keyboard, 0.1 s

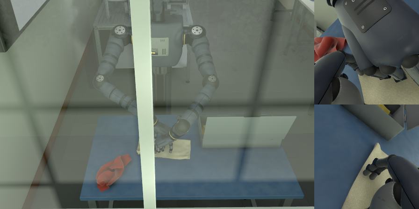R 19 1251 1323, -1 100 0, 100 1 -9, 66, tips 15 6 125, 24 87 126, 6 87 125, -10 40 66, -21 39 60. L 11 1248 1228, 1 100 0, 100 -1 -9, 66, tips 15 -6 124, 24 -87 125, 6 -87 125, -10 -40 66, -22 -39 60. Base. Camera 1272, -1 60 80, 100 2 0

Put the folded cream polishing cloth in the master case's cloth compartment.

R> f2 x1 L> f2
